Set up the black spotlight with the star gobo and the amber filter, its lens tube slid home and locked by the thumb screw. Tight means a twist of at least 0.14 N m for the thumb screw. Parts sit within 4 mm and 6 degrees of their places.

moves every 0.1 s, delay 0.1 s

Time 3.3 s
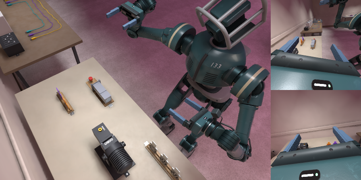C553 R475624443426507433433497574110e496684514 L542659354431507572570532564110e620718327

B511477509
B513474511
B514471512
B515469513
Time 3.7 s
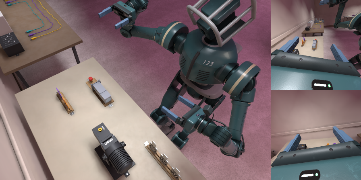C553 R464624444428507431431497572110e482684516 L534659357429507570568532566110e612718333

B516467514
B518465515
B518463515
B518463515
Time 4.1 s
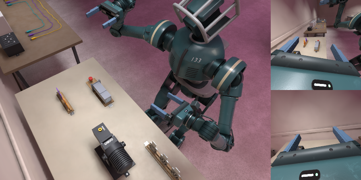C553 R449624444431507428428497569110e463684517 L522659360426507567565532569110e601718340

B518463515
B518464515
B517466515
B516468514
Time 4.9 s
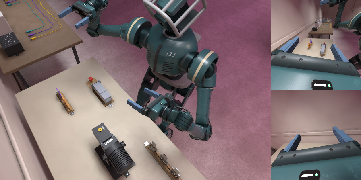C553 R419624444437507422422497563110e429684518 L499659366420507560559532574110e580718353

B508484506
B506489505
B503493503
hold
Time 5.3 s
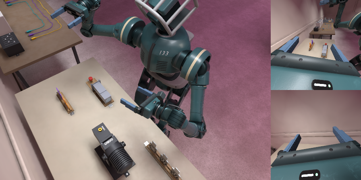C553 R412624443439507421421497561110e422684517 L494659367419507559558532575110e576718355

hold
hold
hold
hold
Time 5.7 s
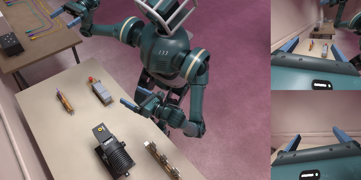C553 R413624443439507421421497561110e422684517 L494659367419507559558532575110e576718355

R502506499501498500466 L503503498500498499460
R505515498503495500500 L507508495501495497460
R508527496506490500500 L513515490502492495460
R511537495508486500500 L518521486503489493460
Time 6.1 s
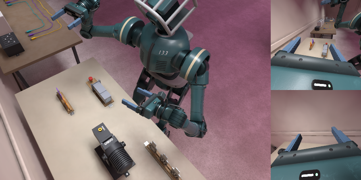C553 R414628443443510418418495557093e422691513 L496662366417509555555529579091e582720356

R513543494508484500500 L521525484503486492466
R514545494509484500500 L522526483503485491500
R514546494510484500500 L523527482503485491500
R513546495510484499500 L524527482503486491500
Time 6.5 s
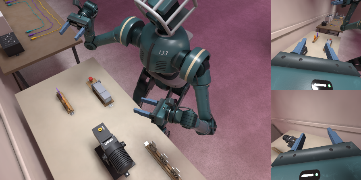C553 R419647440464521409407490535076e429710506 L505672358409517537540519590055e598722362

R513546495509484499500 L524527482504486491500e529505521
R514546495509483500500 L523527482504485491500e525505522
R514546496510483500500e525521513 L523528483503485491500
R513545497510484500500e524516519 L524528483503486491500
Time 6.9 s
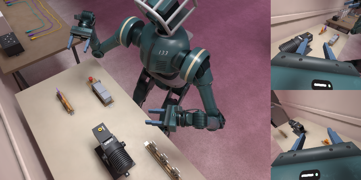C553 R426667438488534407401487509076e441722507 L515684350406528517520510597052e611725372

R513545497509484500500e522514514 L525527482503486491500
R514546496509484499500e521509520 L525527482503485491500
R513546497510484499500e518505520 L525527483503485491500
R513545499510484500500 L525527483504485491500
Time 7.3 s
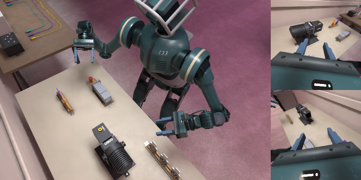C553 R432687437510546412402489483076e450727514 L526697342408540498499504600052e619726382

R513544498509484500500e511500515 L524528483504486491500
R513544498509484500500e506495520 L523528484503487491500
R512542499509485500500e503495515 L523527485502487492500
R510540499508486500500e502498506 L522526486503488492500
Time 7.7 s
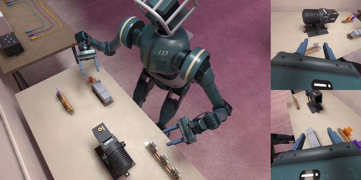C553 R438707436531558424410493458076e454726521 L537709335417552482479501598052e624726390

R509536499508487500500 L519524487503489493500
R508531500507489500500e497494506 L515521490502491495500
R506522500505492500500e495491509 L511514493501494496500
R504513500503495500500e495492508 L507508496501496497500
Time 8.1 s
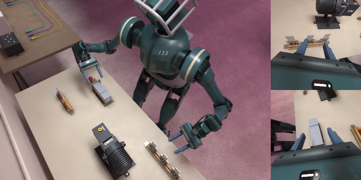C553 R442722436544565438419499442076e453724523 L544719329425560472464500593052e625726395

R501505500e497495505 L503504498
hold
hold
R500500500
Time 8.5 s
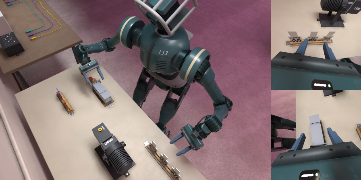C553 R442724436546566440421500439076e452723524 L546720329427562470462500592052e626726395

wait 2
R501503499 L498502498500497500500
R502507498 L495504495500493499500
R503514497 L490506493500489499500
R504519496 L487508491501485499500
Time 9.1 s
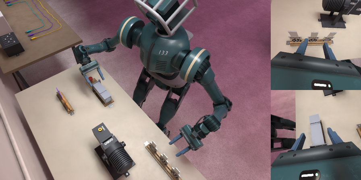C553 R443726435546566440421500439076e454724524 L544721327430562465455500590052e624727395

R504521495 L486509490501486498500
R504521496500501500500 L486508489500489498500
R503518496 L486508489500493499500
R503514497 L487508490
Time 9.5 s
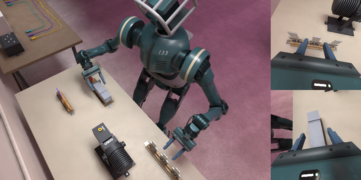C553 R445735433546566440420500440076e458726525 L538725323439564453440501580052e618730391

R502510498 L490506491
R501506499 L493504494
R500503499 L496502497
hold
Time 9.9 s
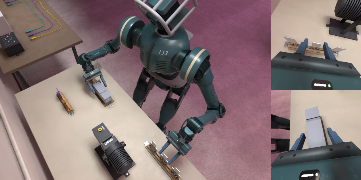C553 R445739432545566440420500440076e459727525 L534727320440564453439500579052e615731389

L500500500
R500500500500500500460 L500500500500500500460
R500500500500500500460 L500500500500500500460
R500500500500500500460 L500500500500500500460
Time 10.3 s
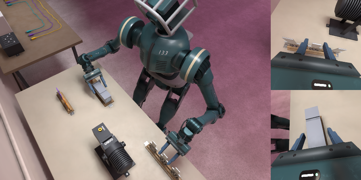C553 R445739432545566440420500440076e459727525 L533727319440564453439500579042e615731389

L500500500500500500460
L500500500500500500467
R500500500500500500460
R500500500500500500460
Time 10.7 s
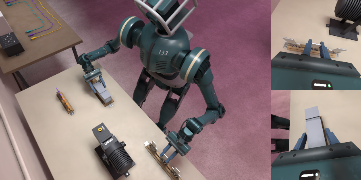C553 R445739432545566440420500440055e459727525 L533727319440564453439500579027e615731389

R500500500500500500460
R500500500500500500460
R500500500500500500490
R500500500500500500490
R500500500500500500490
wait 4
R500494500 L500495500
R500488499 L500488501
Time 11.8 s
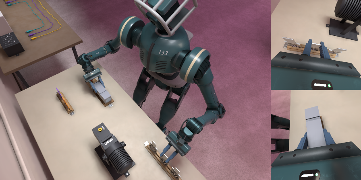C553 R445739432546566440420500440048e459727524 L533727319440564453439500579027e615731388

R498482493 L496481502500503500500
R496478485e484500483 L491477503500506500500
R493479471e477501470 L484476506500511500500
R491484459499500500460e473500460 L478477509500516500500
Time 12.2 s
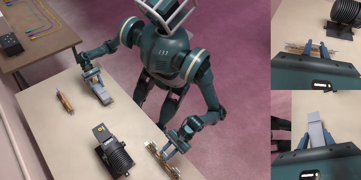C553 R444731428545566440420500440050e451726517 L531719321437564457444501583027e614727379

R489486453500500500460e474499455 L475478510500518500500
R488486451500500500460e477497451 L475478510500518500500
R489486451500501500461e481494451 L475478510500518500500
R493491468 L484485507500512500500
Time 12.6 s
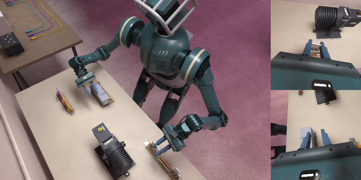C553 R439725407546566440421500439026e440725496 L520709325428565475468501595027e609721366

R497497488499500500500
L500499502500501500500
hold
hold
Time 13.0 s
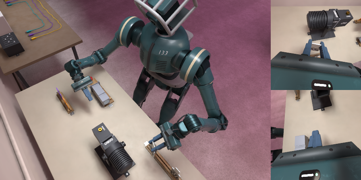C553 R438723401546566440421500439000e439724494 L517706327427565480475501597027e608720365

R501500505500500500540 L496497502500504500500
R502499511500500500540 L490493505500509500500
R502499518500501500540 L484490508500513500500
R502499523500501500540 L481488510500516500500
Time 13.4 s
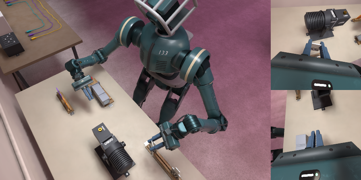C553 R438723405546566440420500439014e440724498 L514704328425565487484501599027e605718361

R503498524499501499540 L480486511500518499500
R503499522499501499540 L479486511500519499500
R503499521500501500540 L479487511500519500500
R502499522 L480487511500519500500e471491485
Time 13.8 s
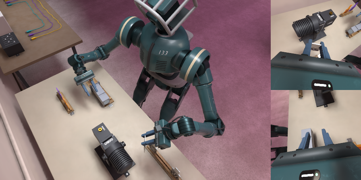C553 R440722415545565438419500441050e443724508 L505698333425566508511501599027e595713353

R503499522 L481486511500519500500e469490486
R503499521500501499500 L480486510500518500500e469488487
R503499521 L480487510500518500500e472484487
R503499521 L481487511500518499500e477479486
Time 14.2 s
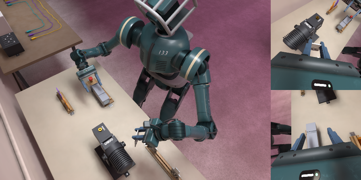C553 R441722424544564437418500443076e447724517 L497693338431566528539501592027e581708347

R502501517499500500500 L482486511500518499500e478476486
R502504512 L482486510500518500500e479474487
R502507506 L481487510500519500500e480471488
R502508501 L482487510500518500500e479471490
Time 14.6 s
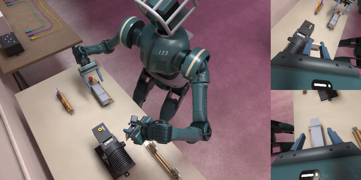C553 R442723431544564437418500443076e452724521 L489687343442567546563501578027e572696341

R501507499 L483489509500515500500e479475493
R500505499 L484493508500512500500e478482497
R500503500 L485499508500508500500
L486503507
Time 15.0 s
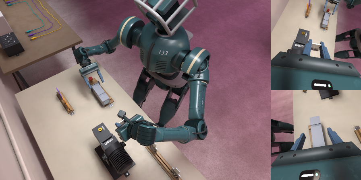C553 R442725431544564437418500443076e453725522 L481683347454568558579500562027e563688340

L490504505
L494503504
hold
hold
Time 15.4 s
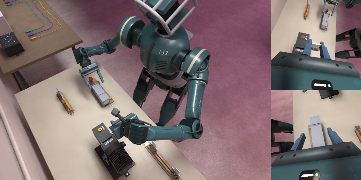C553 R442725431544564437418500443076e453725522 L478684349455568558579500561027e561689341

hold
R500504499500501500500
R501509499
R502516498
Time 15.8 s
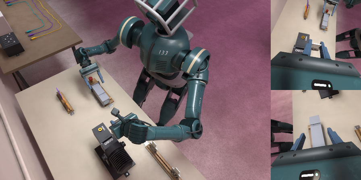C553 R443727431543564437418500443076e454725522 L478684349455568558579500561027e561689341

R501521497501501500500e510507499
R501522497
R502520498
R502515498
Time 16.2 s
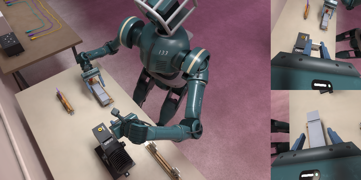C553 R443736429543564437417500444076e458728522 L478684349455568558579500561027e561689341

R501510498
hold
hold
R500500500500500500460
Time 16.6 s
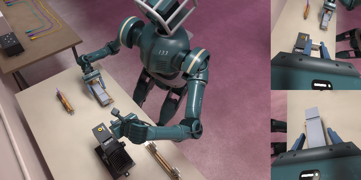C553 R444739429543564437417500444076e459728522 L478684349455568558579500561027e561689341

R500500500500500500460
R500500500500500500460
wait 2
R500500500500500500460
R500500500500500500460
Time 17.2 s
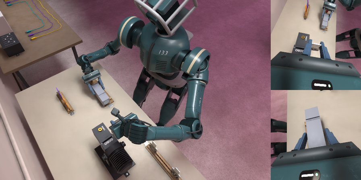C553 R444739429543564437417500444051e459728522 L478684349455568558579500561027e561689341

R500500500500500500460
R500500500500500500490
R500500500500500500490
R500500500500500500490
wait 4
R499493501
R498486502
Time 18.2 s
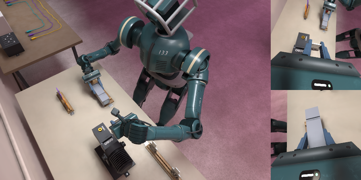C553 R444739429543564437417501444048e459728522 L478684349455568558579500561027e561689341

R497479497
R496476490
R494480478499499500500e479499476
R493486468e478500467
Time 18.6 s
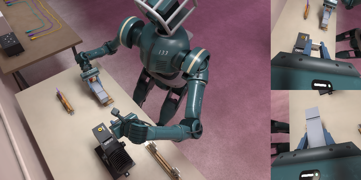C553 R442730426543565437417500444048e452727517 L478684349455568558579500561027e561689341

R493489463500499500500e479499464
R493490463e481497464
R493490464499499500500e484497464
R493490465e486496463
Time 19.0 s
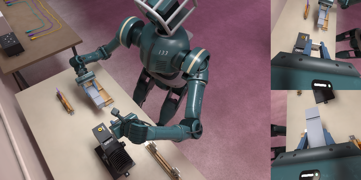C553 R439726410544565438419500442048e443726501 L478684349455568558579500561027e561689341

R493490465500499500500e488494463
R493490464
R493490464
R494490465499499500500
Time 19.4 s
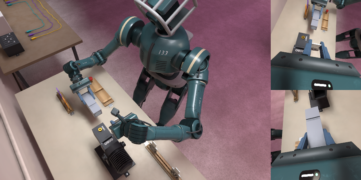C553 R435722395545566440420501441048e437722485 L478684349455568558579500561027e561689341

R497492468
R500493472
R504496479
R506498485500500500500
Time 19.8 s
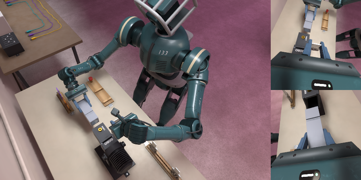C553 R434719381546566440420500440048e436719474 L478684349455568558579500561027e561689341

R506499490
R504499494
hold
R501498500
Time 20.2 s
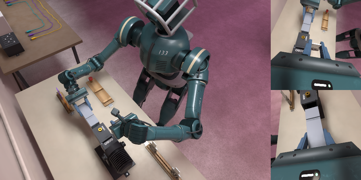C553 R437719377546566440420500440048e436718471 L478684349455568558579500561027e561689341

hold
R500499500
hold
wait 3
L495500496
